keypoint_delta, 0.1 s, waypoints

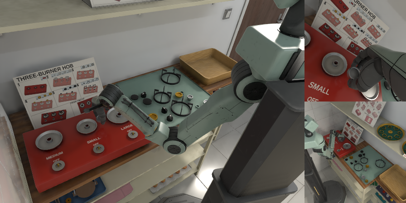R -188 769 745, 1 100 0, -47 1 88, 38, tips 20 27 149, 31 83 150, 8 84 149, -13 51 67. Base. Camera 909, 6 65 76, 100 -9 0

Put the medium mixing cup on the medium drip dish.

R432501471493499513504499486t502519496i499491498m500491498r500499501 B500500501
